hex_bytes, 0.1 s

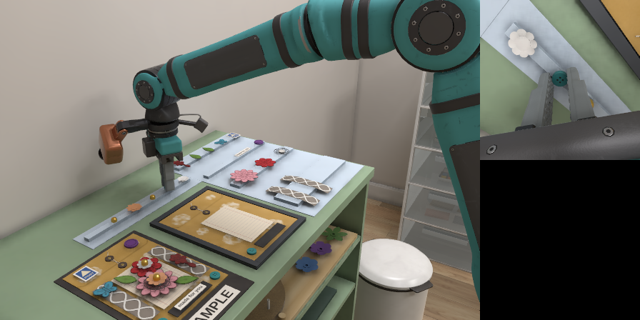R -172 478 917, 0 100 0, 43 0 -90, 17. Camera 494, -1 42 91, 100 2 0

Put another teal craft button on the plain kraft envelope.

8398507B1800800800E5D
